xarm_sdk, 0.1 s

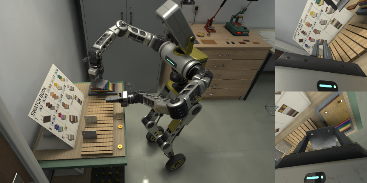R 537 -178 151, 0 0 -100, -71 -71 0, 89. L 537 1 139, 90 -43 -11, -25 -29 -92, 14. Base. Camera 801 786 915, -39 -65 -65, -88 47 5
right.set_servo_cartesian([537.4, -178.1, 150.8, -179.7, 0.0, -45.1])
right.set_gripper_position(688)
left.set_servo_cartesian([537.1, 1.0, 138.9, -96.7, -21.5, -113.0])
left.set_gripper_position(108)
base.move(0.0, 0.0, 0.0)

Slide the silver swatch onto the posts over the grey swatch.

right.set_servo_cartesian([524.4, -208.4, 145.8, -179.7, 0.0, -35.6])
right.set_gripper_position(580)
left.set_servo_cartesian([561.5, 38.8, 130.2, -105.2, -35.9, -102.9])
